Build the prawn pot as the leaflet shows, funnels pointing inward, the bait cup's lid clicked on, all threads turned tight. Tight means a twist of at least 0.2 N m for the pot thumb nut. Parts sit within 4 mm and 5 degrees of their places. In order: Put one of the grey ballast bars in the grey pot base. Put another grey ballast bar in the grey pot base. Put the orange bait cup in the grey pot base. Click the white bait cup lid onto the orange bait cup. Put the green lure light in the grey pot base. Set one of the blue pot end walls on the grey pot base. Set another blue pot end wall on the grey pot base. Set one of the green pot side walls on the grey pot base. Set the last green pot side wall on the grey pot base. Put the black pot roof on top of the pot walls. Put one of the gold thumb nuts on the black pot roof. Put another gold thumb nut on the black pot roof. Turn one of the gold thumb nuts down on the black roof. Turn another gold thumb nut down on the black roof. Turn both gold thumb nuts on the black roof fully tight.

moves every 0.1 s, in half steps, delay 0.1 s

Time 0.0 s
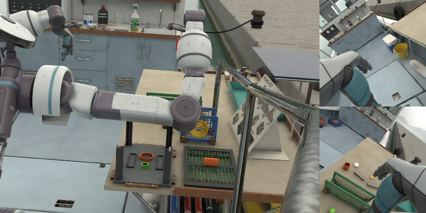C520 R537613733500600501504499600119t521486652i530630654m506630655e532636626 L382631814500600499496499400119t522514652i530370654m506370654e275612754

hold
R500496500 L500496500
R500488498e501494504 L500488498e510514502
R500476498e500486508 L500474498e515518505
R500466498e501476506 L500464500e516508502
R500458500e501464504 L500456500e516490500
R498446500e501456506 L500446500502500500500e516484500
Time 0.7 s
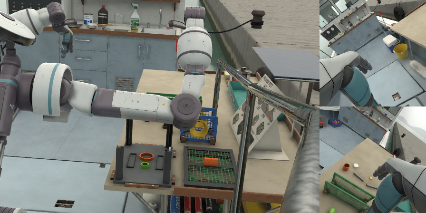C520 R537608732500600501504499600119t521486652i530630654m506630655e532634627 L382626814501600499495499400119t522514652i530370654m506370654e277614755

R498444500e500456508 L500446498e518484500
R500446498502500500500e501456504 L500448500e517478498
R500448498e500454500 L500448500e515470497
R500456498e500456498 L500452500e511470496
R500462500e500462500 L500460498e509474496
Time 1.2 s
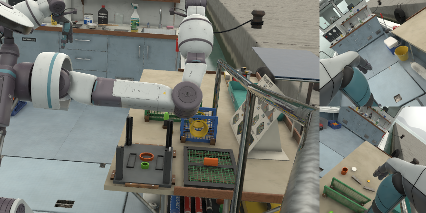C520 R537595732500600502504498600119t521486652i530630654m506630655e532622629 L382612814501600500495500400119t522514652i530370654m506370654e281609755

R500460500e500460500 L500460500e509472496
R500460500e500462500 L500462500e507472495
R500464500e500464498 L500464500e507474495
R500466498e500468498 L500466500e508476493
R500458498e499458496 L500456500502500500500e508468492
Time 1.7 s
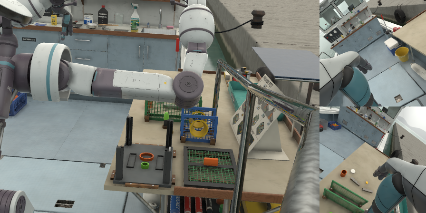C520 R537585732499600502504498600119t521486652i530630654m506630655e532612629 L382603814500600500495500400119t522514652i530370654m506370654e284602754

R500450498502500498500e499452494 L500450498e508460490
R500446498e499444494 L501446496e508458490
R498454498e499452494 L498454498e508462490
R498458500e499454494 L500456500e509464488
R500456500e500450492 L500456500e509462486
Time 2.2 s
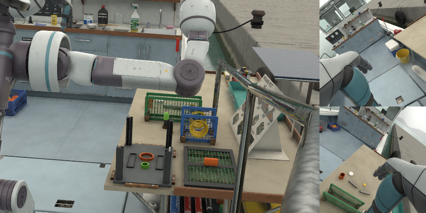C520 R537573731500600503504497600119t521486652i530630654m506630655e532600627 L382590813500600501495501400119t522514652i530370654m506370654e286593751

R500454500e498446489 L500454500e510460484
R500456498e499448487 L498456500e508462481
R500458498e499446485 L500456500e511464480
R500458500e500444484 L500458500e513466478
R500466502e500444484 L502468500e516472475
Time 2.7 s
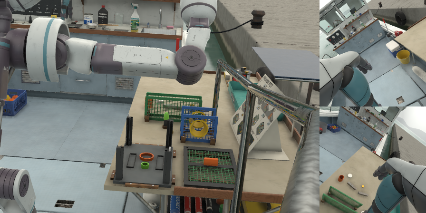C520 R536562731500600503504497600119t521486652i530630654m506630655e532587625 L382579813500600501495501400119t522514652i530370654m506370654e288583747

R501472504500500500500e498446479 L502478502e515474471
R501484504498500500500e498452479 L501490504498500500500e514486472
R501500504 L499508506e514508483
R501508506 L499518504e511520496
R501504506500500500500
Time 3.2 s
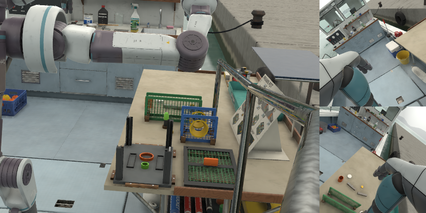C520 R537557732500600501504499600119t521486652i530630654m506630655e532574620 L382574814501600499495499400119t522514652i530370654m506370654e292578741

R502494502
hold
hold
hold
B501501496
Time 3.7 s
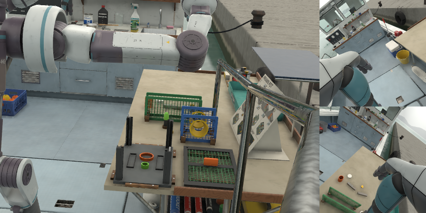C520 R537557733500600501504499600119t521486652i530630654m506630655e532575620 L382576814501600499495500400119t522514652i530370654m506370654e293580741

B502503491
B504506484
B506508477
B508510470
B509512464
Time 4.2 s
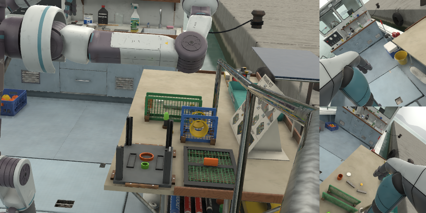C520 R539558729500600501507499600119t521486652i530630654m506630655e530575615 L387576815501600500492500400119t522514652i530370654m506370654e296580745

B510515458
B512517452
B514518446
B516519441
B517521436
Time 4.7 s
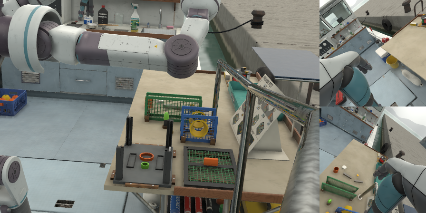C520 R546557708500600501521499598119t521486652i530630654m506630655e521575595 L408576814500600500478500402119t522514652i530370654m506370654e309580759

B518523431
B519525427
B521526423
L498498500500500500500 B522527419
B523527415
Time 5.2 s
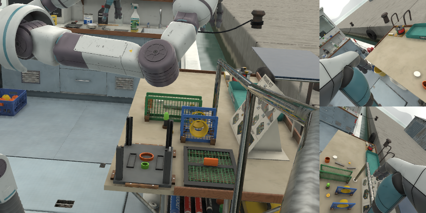C520 R553557667501600501545499589119t521486652i530630654m506630655e501575567 L446575806500600499454500411119t522514652i530370654m506370654e335580777

B523528413
B524529411
B524530409
B525530408
B525530407
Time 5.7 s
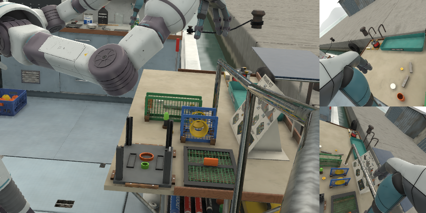C520 R547557620501600501570499571119t521486652i530630654m506630655e467575540 L487576784500600499429499429119t522514652i530370654m506370654e372580790

B525531407
B525531407
B525530408
B525529409
B524529410
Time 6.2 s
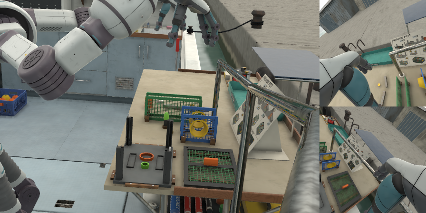C520 R525557574501600501589499546119t521486652i530630654m506630655e424575524 L520575749499600499411499455119t522514652i530370654m506370654e413580791

B523529412
B523528415
B522527419
B521526422
B519525426
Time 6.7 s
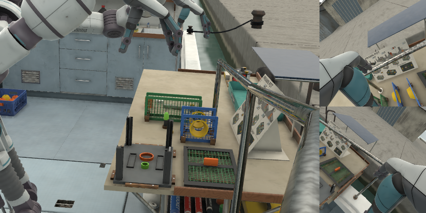C520 R492557539501600500599499517119t521486652i530630654m506630655e381575521 L540575707499600500401499484119t522514652i530370654m506370654e450580780

B518523430
B517521435
B516520440
B514519445
B513517451
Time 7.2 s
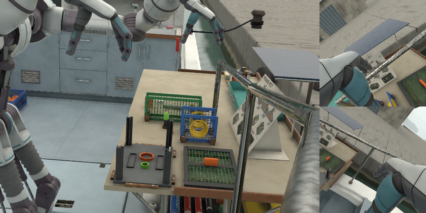C520 R460557520501600500600499493119t521486652i530630654m506630655e348575529 L546575672499600500400499508119t522514652i530370654m506370654e476580763

B511514457
B510512463
B508510469
B506509475
B504506482
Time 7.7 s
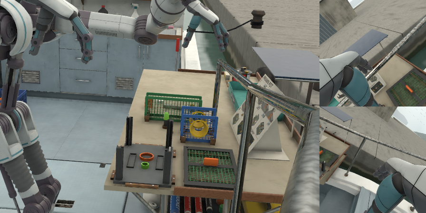C520 R439557512501600500598499479119t521486652i530630654m506630655e329575537 L546575650499600500403499522119t522514652i530370654m506370654e490580750

B502504489
hold
hold
hold
hold
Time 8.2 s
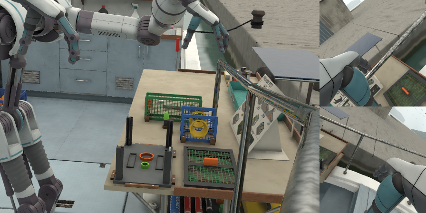C520 R433557511501600499597499475119t521486652i530630654m506630655e324575540 L545575645499600500403499526119t522514652i530370654m506370654e493580747

hold
hold
E502500
E516500
E542501
E576502
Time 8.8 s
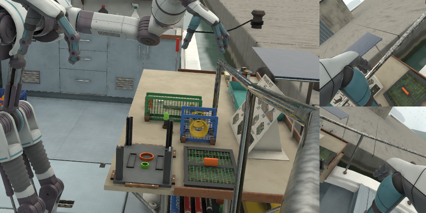C520 R433557511501600500597499475119t521486652i530630654m506630655e324575540 L545575645499600500403499526119t522514652i530370654m506370654e493580747

E609503
E637504
E656505
E665505
E664505
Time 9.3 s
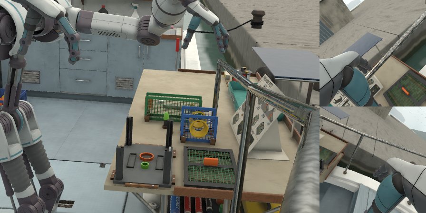C520 R433557511501600500597499475119t521486652i530630654m506630655e324575540 L545575644499600500403499526119t522514652i530370654m506370654e493580747

E652505
E630504
E600503
E564502
hold
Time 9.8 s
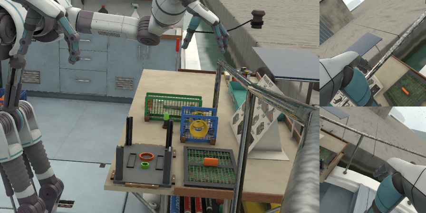C520 R433557511501600500597499475119t521486652i530630654m506630655e324575540 L545575644499600500403499526119t522514652i530370654m506370654e493580747

hold
hold
hold
hold
hold
L498512523t500499500i500501500m500501500
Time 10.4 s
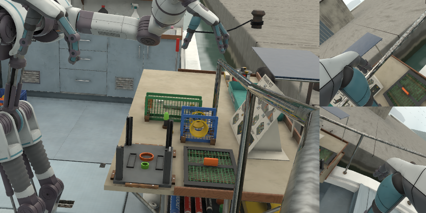C520 R433557511501600500597499475119t521486652i530630654m506630655e324575540 L545575644499600500403499526119t522514652i530370654m506370654e493580747

L494526550t500496501i500504501m500505500
L490542583t500493501i500507501m500508500
L487550602t500491501i500509501m500510500
L487556614t500489500i500510500m500511500
L488558613t499489500i500510500m500511500e485552614
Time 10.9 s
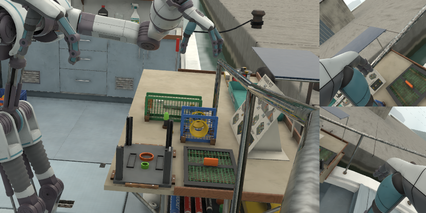C520 R433557511501600500597499475119t521486652i530630654m506630655e324575540 L543584661500600499403500526105t522505653i530380655m506379654e493588761

L490558613t499489500i500510500m500511500e479546615
L492558611t500489500i500511500m500511500e472544612
L494562610t500489500i500511500m500511500e465546609
L496562612t500489500i500511500m500511500e460542610
L496562612t500490500i500510500m500511500e455538609
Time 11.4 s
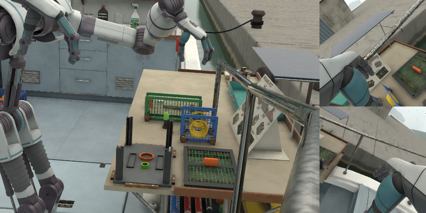C520 R433557511501600500597499475119t521486652i530630654m506630655e324575540 L541599689500600499403500526071t521488653i530397655m506396654e487601789

L496560612t500490500i500511500m500511500e449532608
L496562610t500491500i500511500m500511500e443528607
L498564610t500491500i500506500m500506500e437524606
L498566608t500492500i500505500m500505500e432520603
L496568608t500499500i500504500m500501500e430514601
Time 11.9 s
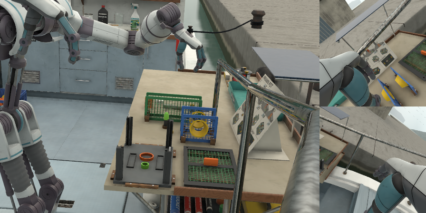C520 R433557511501600500597499475119t521486652i530630654m506630655e324575540 L540614717500600499403500526042t521474653i530411655m506411654e473609817

L495566606500496500500t501491498i500511498m500506499e427506597
L495570606500490502500t500499500i500502500m500502500
L497566606500474500500t500496500i500502500
L495570604500458500500t501490498i500505499m500503499
L492574601500440500500t500501500i500498500m500499500
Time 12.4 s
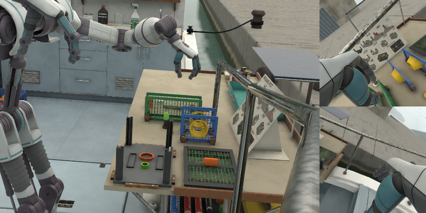C520 R433557511501600500597499475119t521486652i530630654m506630655e324575540 L538631743500600499401500514032t521468653i530417655m506415654e454611840

L492574599502430502500m500499500
L491574595502422502500
L492572588502420500500e483520505
L492572585502418500500e489524496
L490574585504418499500
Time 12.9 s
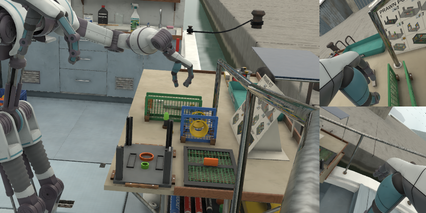C520 R433557511501600500597499475119t521486652i530630654m506630655e324575540 L536650767500600498411499454034t521469653i530415654m506415654e444614848

L488578583504418501500
L485586582502420502500
L483590578502426502500
L480590572502434502500e486538488
L481578556504450501500e488530492
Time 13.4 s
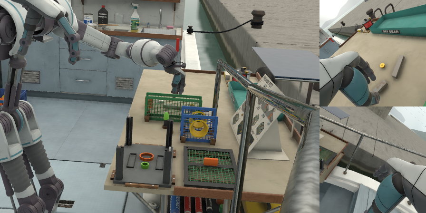C520 R433557511501600500597499475119t521486652i530630654m506630655e324575540 L532670788499600499459498409034t521469653i530415654m506415654e440623845

L486558537504466499500
L492532515502484500500
hold
L500500500
hold
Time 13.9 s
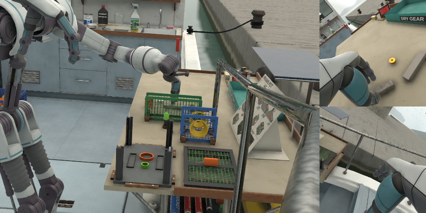C520 R433557511501600499597499475119t521486652i530630654m506630655e324575540 L530680795500600500479499402034t521469653i530415654m506415654e438628844

hold
L502514498
L502528498t500499500i500501500m500501500
L502538498t500495500i500505500m500504500
L500534500t500492500i500508500m500508500
L500522500t500490500i500510500m500510500
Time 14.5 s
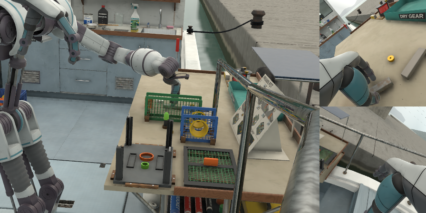C520 R433557511501600500597499475119t521486652i530630654m506630655e324575540 L530684795499600500479500402033t521469653i530415654m506415654e438630843

Lt500491500i500505500m500509500
Lt500503500i500505500m500504500
Lt500497499i500504499m500501499
Lt501485495i500511496m500504497
Lt503472491i500516494m500507497
